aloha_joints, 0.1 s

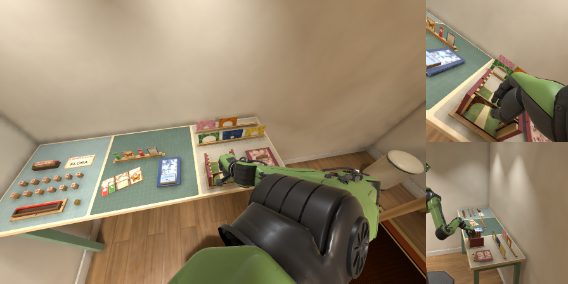R joints -36 53 138 -70 74, 330 -330 98, 11 -2 -99, 87 -48 10, 11, tips 15 34 124, 24 60 125, 6 60 125, -10 40 66. Torso joints 753. Base. Head -43 49. Camera 107 -54 705, 48 -45 -76, -68 -73 0
[-0.637, 0.931, 2.407, -1.227, 1.299, 0.12, 0.015, 0.034, 0.124, 0.024, 0.060, 0.125, 0.006, 0.060, 0.125, -0.010, 0.040, 0.066, 0.753, 0.000, 0.000, 0.000, -0.754, 0.856]

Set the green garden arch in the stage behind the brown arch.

[-0.647, 0.976, 2.434, -1.247, 1.342, 0.12, 0.015, 0.034, 0.124, 0.024, 0.059, 0.125, 0.006, 0.060, 0.125, -0.010, 0.040, 0.066, 0.753, 0.000, 0.000, 0.001, -0.754, 0.856]
